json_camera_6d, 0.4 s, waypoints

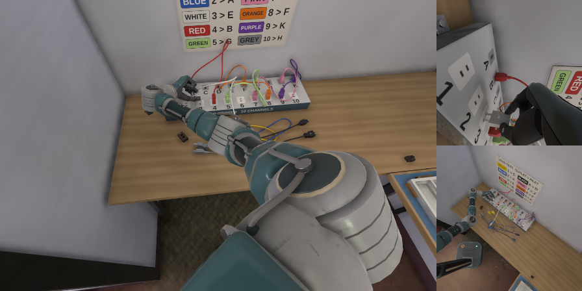R -87 -210 842, 77 18 61, -10 -91 40, 6, tips 15 31 124, 16 59 125, 6 45 62, -10 43 56, -22 42 50. Base. Head -45 57. Camera 692, 0 -54 -84
{"arm": {"position": [-0.087, -0.210, 0.842], "rotation": [-0.627, 0.369, 0.686, -0.098, -0.911, 0.401], "gripper": 0.006, "thumb": [0.015, 0.031, 0.124], "index": [0.016, 0.059, 0.125], "middle": [0.006, 0.045, 0.062], "ring": [-0.010, 0.043, 0.056], "little": [-0.022, 0.042, 0.050]}, "base": [0.000, 0.000, 0.000], "head": [-0.783, 1.001]}

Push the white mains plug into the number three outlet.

{"arm": {"position": [-0.087, -0.206, 0.846], "rotation": [-0.628, 0.369, 0.685, -0.098, -0.911, 0.401], "gripper": 0.000, "thumb": [0.017, 0.044, 0.120], "index": [0.018, 0.046, 0.121], "middle": [0.006, 0.045, 0.062], "ring": [-0.010, 0.043, 0.056], "little": [-0.022, 0.042, 0.050]}, "base": [0.000, 0.000, 0.000], "head": [-0.782, 1.001]}
